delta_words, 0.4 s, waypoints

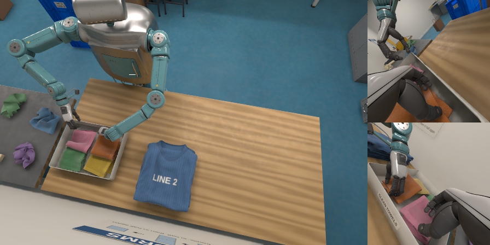R -639 1090 431, 12 98 -13, 14 -15 -98, 29, tips 15 25 124, 21 69 125, 4 69 125. L -469 1169 376, -2 100 -1, 94 1 -34, 52, tips 15 -13 124, 21 -80 126, 4 -81 125. Base. Camera 1982, -1 93 37, 100 1 0

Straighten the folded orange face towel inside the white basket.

R right 1 tipaway 1 close 1t500500500i500499500m500499500 L down 7 tipaway 0 open 1t500500500i500500500m500500500 B500500500
